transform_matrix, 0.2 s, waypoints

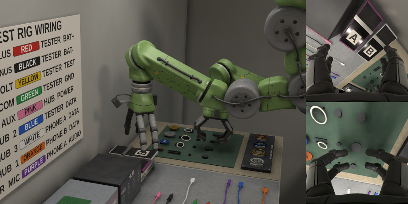R 380 34 845, 8 5 -100, -84 -53 -9, 37, tips 18 -27 131, 18 27 131, -18 26 131, -18 -27 131. L 434 357 932, 1 0 -100, 88 -48 1, 126, tips 18 74 147, 18 -74 147, -18 -74 147, -18 74 147. Base. Camera -363 1279 1412, 61 -74 -29, -77 -64 2
right matrix: 0.537 -0.840 0.081 0.380 -0.844 -0.535 0.049 0.034 0.002 -0.094 -0.996 0.845; gripper: 0.037; thumb: 0.018 -0.027 0.131; index: 0.018 0.027 0.131; middle: -0.018 0.026 0.131; ring: -0.018 -0.027 0.131
left matrix: 0.480 0.877 0.008 0.434 0.878 -0.480 -0.004 0.357 0.000 0.008 -1.000 0.932; gripper: 0.126; thumb: 0.018 0.074 0.147; index: 0.018 -0.074 0.147; middle: -0.018 -0.074 0.147; ring: -0.018 0.074 0.147
base: 0.000 0.000 0.000

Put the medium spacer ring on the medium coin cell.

right matrix: 0.414 -0.903 0.112 0.436 -0.910 -0.410 0.059 0.031 -0.007 -0.126 -0.992 0.841; gripper: 0.038; index: 0.018 0.026 0.131
left matrix: 0.480 0.877 0.008 0.434 0.878 -0.480 -0.004 0.357 0.001 0.009 -1.000 0.932
